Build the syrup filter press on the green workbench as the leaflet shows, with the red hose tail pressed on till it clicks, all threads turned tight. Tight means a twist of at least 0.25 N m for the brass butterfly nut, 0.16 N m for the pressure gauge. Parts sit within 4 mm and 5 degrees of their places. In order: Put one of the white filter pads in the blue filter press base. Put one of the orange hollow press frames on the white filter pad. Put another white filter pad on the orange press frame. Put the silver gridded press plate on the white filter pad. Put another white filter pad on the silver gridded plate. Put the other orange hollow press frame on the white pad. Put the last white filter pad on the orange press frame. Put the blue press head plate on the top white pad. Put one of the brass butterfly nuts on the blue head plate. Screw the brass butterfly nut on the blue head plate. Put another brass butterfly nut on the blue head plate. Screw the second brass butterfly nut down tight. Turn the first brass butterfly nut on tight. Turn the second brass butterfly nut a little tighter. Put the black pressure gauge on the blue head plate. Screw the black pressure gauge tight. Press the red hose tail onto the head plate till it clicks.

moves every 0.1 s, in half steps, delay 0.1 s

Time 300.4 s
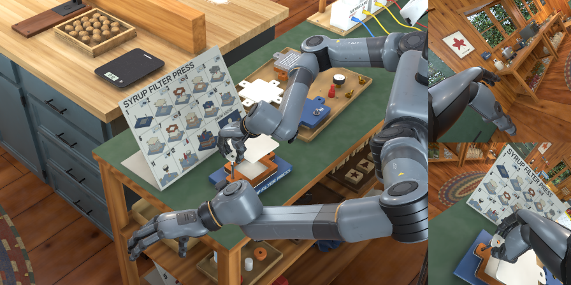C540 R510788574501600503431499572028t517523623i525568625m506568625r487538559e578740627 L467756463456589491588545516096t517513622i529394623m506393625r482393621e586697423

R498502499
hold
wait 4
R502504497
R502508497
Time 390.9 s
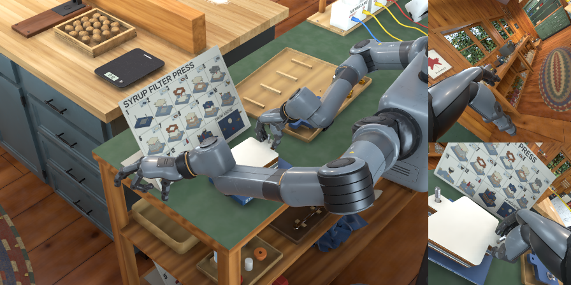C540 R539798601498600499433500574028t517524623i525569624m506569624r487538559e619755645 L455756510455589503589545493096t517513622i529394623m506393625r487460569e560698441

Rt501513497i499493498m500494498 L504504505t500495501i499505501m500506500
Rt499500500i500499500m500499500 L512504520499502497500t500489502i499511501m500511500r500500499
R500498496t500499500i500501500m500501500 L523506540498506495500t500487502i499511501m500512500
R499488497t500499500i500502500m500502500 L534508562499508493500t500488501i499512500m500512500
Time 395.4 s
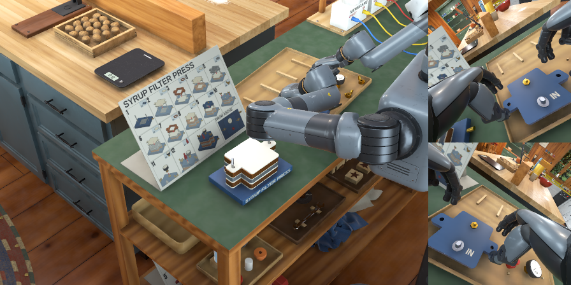C540 R589801675491599489423500564049t517514624i526579625m506579625r487540566e691709652 L565801644509599511577500436048t517485623i526421624m506421624r487460567e531737542

hold
R503518495 L500516496
R504534497502498501500 L499534497
R503548499 L498548499501500498500
R502552501500498500500 L498552499e528524527
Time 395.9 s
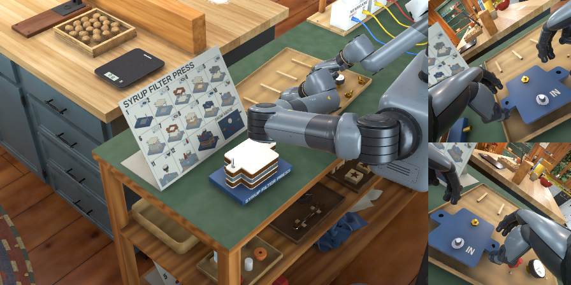C540 R589809675491599489422500563049t517514624i526579625m506579625r487540566e690713653 L564809644510599511577499436048t517485623i526421624m506421624r487460567e532740542

R501546498 L499546497
R502534497 L500534496
R503518495 L501518494
hold
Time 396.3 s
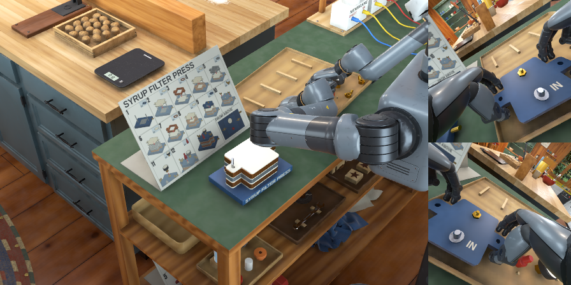C540 R589815676491599489422500563049t517514624i526579625m506579625r487540566e689718655 L565815644510599511577499436048t517485623i526421624m506421624r487460567e533743543

hold
L500502496
Rt500503500i500497500m500497500 Lt500496500i500502500m500502500
Rt500509500i499492500m500491500 Lt500491500i499508500m500508500
Rt500512500i499488500m500488500 Lt500487500i499512500m500512500
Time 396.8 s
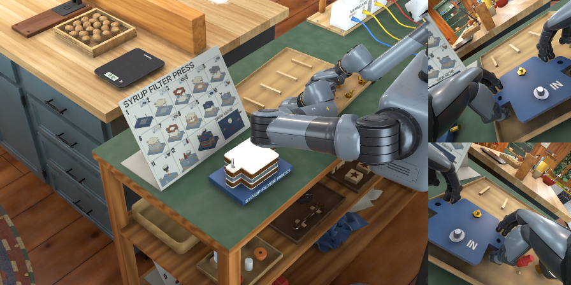C540 R589815676491599489422500563043t517517624i526576625m506576625r487540566e689718655 L565815644510599511577499436042t517482623i526423624m506424624r487460567e533743543

Rt500511500i499488500m500488500 Lt500489500i499511500m500512500
Rt500503500i499488500m500488500 Lt501500500i499511500m500512500
Rt501510498i500496499m500496498r500500499 Lt501494498i500502499m500503498r500500499
R503504495500500500500t503527491i499490496m500490494r500500498 Lt503476492i499509497m500509495r500500497
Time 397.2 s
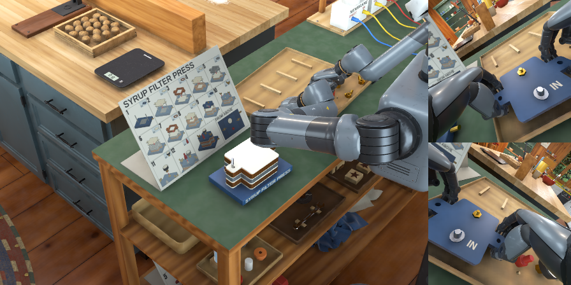C540 R589814676491599489422500563030t517520624i525566626m506566626r487540566e689718655 L564815645510599511577499436031t517480624i525433625m506433625r487460567e533743543

R504504493t505543482i499485493m500485491r500500497 Lt504458484i499513495m500514493
Rt505542482i499482493m500483492r500500497 Lt505457482i499518494m500518492r500500497
Rt505541482i498478492m500479491r500500497 Li498520493m500520491r500500497
Rm500478491r500500497 Li498521493m500521491r500500497
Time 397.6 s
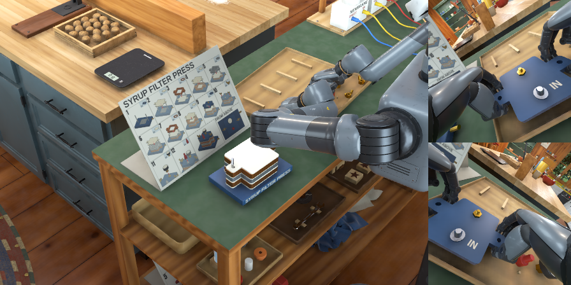C540 R589815676491599489422499563027t517525623i525569624m506569624r487540563e689718655 L565815644510599511577499436028t516475623i526431624m506431624r487460563e533744543

Rr500500497 Lr500500497
Rr500500497 Lr500500497
R502498497 L498498495
R502484497r500501498 L498482495r500499497
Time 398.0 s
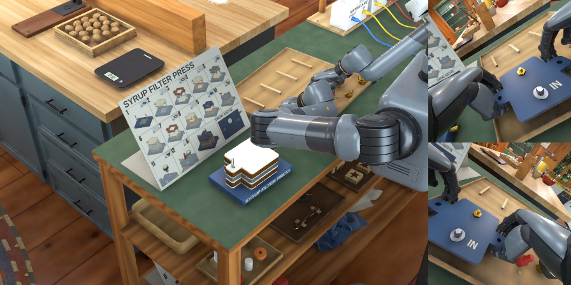C540 R589815676491599489422500563027t516525623i525568624m506568624r487540559e689718655 L565815644510599511577499436028t516475623i526431624m506431624r487460560e533744543

R499464493 L497462494
R489440487 L485440490500502500500e499466513
R474426481500502500500r500501499 L468426480r500499499e489456503
R447434468 L440434469500504500500e480458487
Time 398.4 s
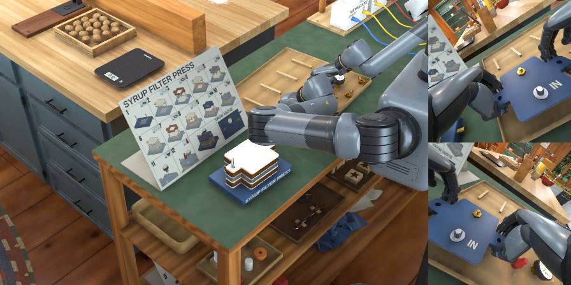C540 R587805675491599489422499563027t516525623i525568624m506568625r487541558e689712654 L562805644510599511577499436028t516475623i526431624m506431624r487459557e529737539

R423452457501504498500 L414452461
R411462451501504498500r500501499 L402464455500504500500
R411466446500504500500e435538530 L403466448500504500500
R417466440502504501500 L408466442500506500500
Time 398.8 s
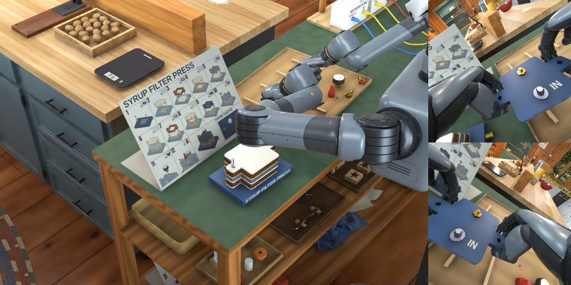C540 R570795666491599489424500565027t516525623i525568624m506568625r487542557e678719659 L545795636510599510575499434028t516475623i526431624m506431624r487458557e521730524

R425466433502504501500 L416468437e485468457
R429468426500504500500e425528516 L420470430500504500500e488466456
R432470421500506500500e422524512 L421470424499504502500e493472450
R436474417e424522506 L427474418500504500500e497476448
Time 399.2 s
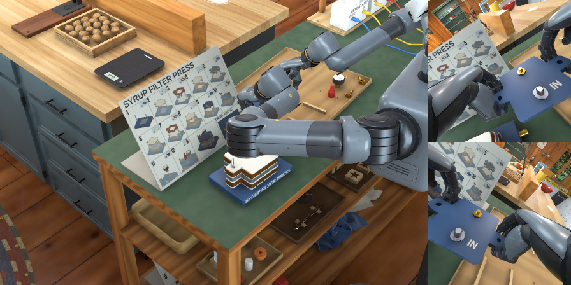C540 R553787652490599490427500568027t517525623i525568624m506568625r486542557e660726663 L527788623511599510572499431028t516475623i526431624m506431624r487458557e517723505

R444476412500504500500e427520500 L435478411500504500500e500474447
R452478405500506500500e431518496 L442480406500506500500e505474446
R461482401e432516490 L450482404500506500500e510476449
R468488405502504501500e439516487 L458488406500504500500e512478449
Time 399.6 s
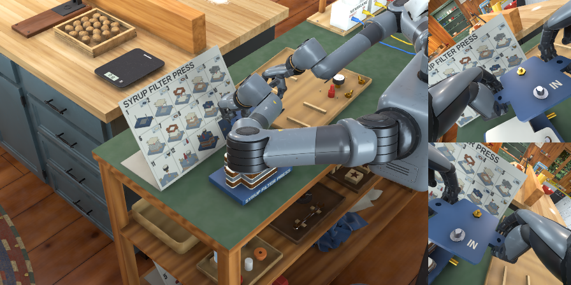C540 R540782630490599490429500571027t517525623i525568624m506568625r486542557e640731661 L512782602511599510569499428028t516475623i526431624m506431624r487458557e520716484

R475490413500506500500e449512485 L463492413500504500500e513480459
R482494433e469508490 L473496433
R490498456500502500500e490502497 L484498455
R497500480 L492500477
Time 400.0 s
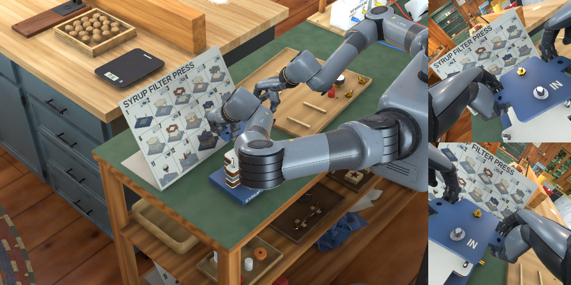C540 R535781615490599491431500573027t517525623i525568624m506568625r486542557e626734657 L507781588511599510567500426028t516475623i526431624m506431624r487458557e525712471

R503500495
L498500495
hold
L499500490500500500500
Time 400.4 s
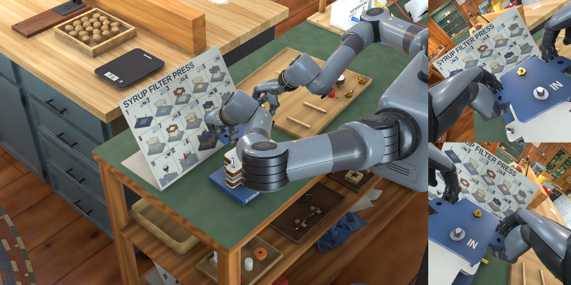C540 R535781614489599491432500573027t517525623i525568624m506568625r486542557e626734657 L507781587512599510567499426028t516475623i526431624m506431624r487458557e525712470

R505502487 L502504480
R509506475 L505508471
R513510464500498500500 L509512459
R516514459 L510512453499498502500
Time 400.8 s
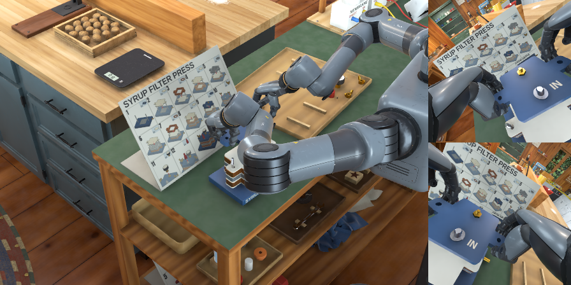C540 R536782611489599491432500573027t517525623i525568624m506568625r486542557e624735655 L508782584512599510567499426028t516475623i526431624m506431624r487458557e528712466

R517514457 L511514451
R515514460 L510516453
R512516475 L507518467
R509518489 L503518483
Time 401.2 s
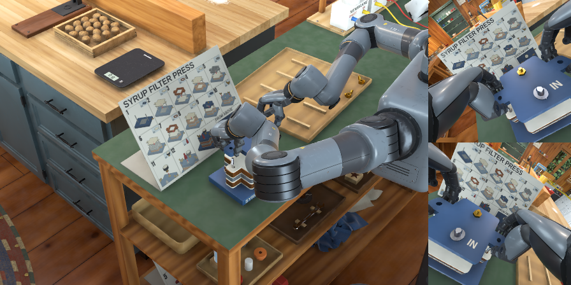C540 R539784602489599491431499572027t517525623i525568624m506568625r486542557e620739653 L511785575511599509568500426028t516475623i526431624m506431624r487458557e532711460

L499512490
R502506501 L497506494
hold
hold
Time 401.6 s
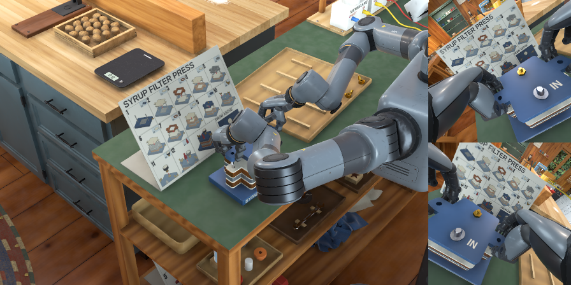C540 R539787601489599490431500572027t517525623i525568624m506568625r486542557e620740653 L511787574511599509568499426028t516475623i526431624m506431624r487458557e532711460

hold
R504500500
R504504500 L498504495
R503506502 L498508495
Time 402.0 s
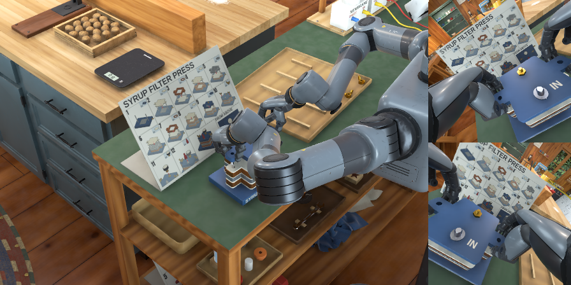C540 R539787601489599491431500572027t517525623i525569624m506568625r486542557e620740653 L511787574511599509568499426028t516475623i526431624m506431624r487458557e532711460

R503508502 L497510494
R504510500 L497510494
R503510499 L498510492
R503510499 L498510492
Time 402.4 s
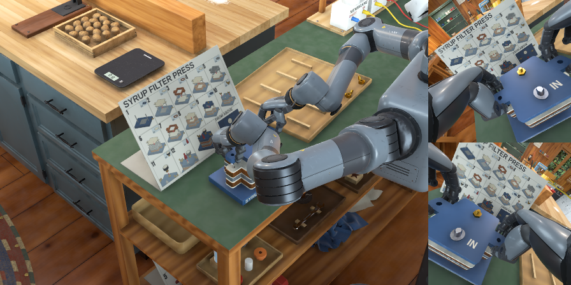C540 R539788601489599491431500572027t517525623i525568624m506568625r486542557e621741653 L511788574511599509567499426028t516475623i526431624m506431624r487458557e531712461

R504510500 L497510494
hold
L497504494
hold
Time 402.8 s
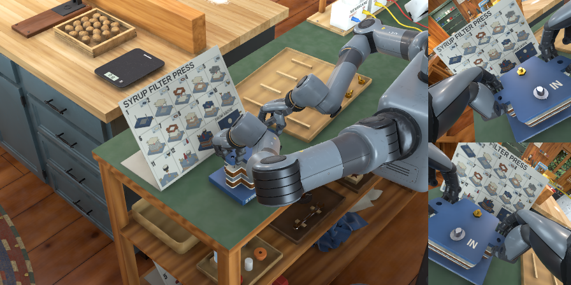C540 R539790601489599491431500572027t517525623i525568624m506568625r486542557e621741653 L511790574511599509568499426028t516475623i526431624m506431624r487458557e531713461

L497502494
R504504500 L497504494
R504518500 L496518495
R503530502e533504514 L496532495
R502530501e532500516 L497532494
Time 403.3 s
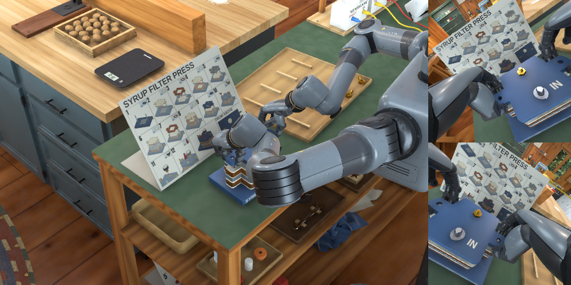C540 R540792601489599491431499572027t517525623i525569624m506568625r486542557e621743652 L511792574511599509567499426028t516475623i526431624m506431624r487458557e530715462

R503524499e532500516 L497524494
Re532500516 L499516493
R505504498
R504502500
